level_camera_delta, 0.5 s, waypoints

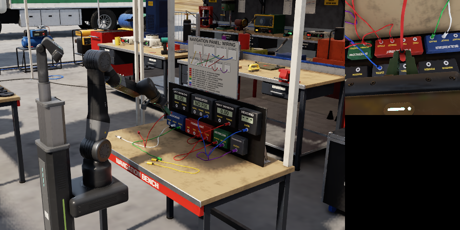R -27 654 2318, 51 77 38, -59 0 80, 12. Base. Camera 878, 0 28 96, 100 0 0

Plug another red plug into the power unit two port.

R593625571488500515488 B500500500
